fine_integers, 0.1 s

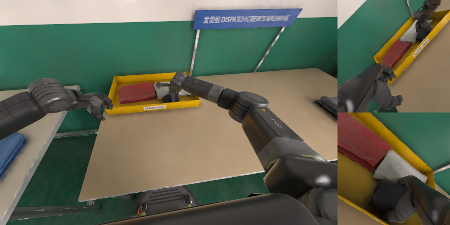R 629 -111 25, -12 0 -99, 99 0 -12, 69, tips 15 4 125, 21 88 126, 4 87 126, -13 86 123, -29 87 110. L 459 227 152, -1 0 -100, -97 25 1, 50, tips 15 -14 124, 21 -79 125, 4 -79 125, -13 -80 122, -27 -82 110. Base. Head -8 48. Camera 97 -10 559, 62 -9 -78, -14 -99 1
62902,-11145,2476,-21561,-21666,1303,6890,1495,381,12501,2117,8820,12648,386,8721,12624,-1257,8613,12300,-2924,8724,10994,45949,22736,15227,19152,-24852,-73,5022,1518,-1414,12428,2088,-7925,12498,424,-7948,12507,-1280,-7988,12163,-2743,-8230,10954,0,0,0,-1390,8366

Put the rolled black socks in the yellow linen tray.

62717,-11099,2584,-21653,-21770,1015,7858,1546,-23,12429,2115,9333,12527,376,9272,12532,-1263,9415,12159,-2778,9496,10755,45968,22737,15224,19162,-24862,-71,5015,1533,-1353,12446,2085,-7922,12500,425,-7952,12504,-1326,-8055,12207,-2734,-8230,10955,-10,8,1,-1381,8362
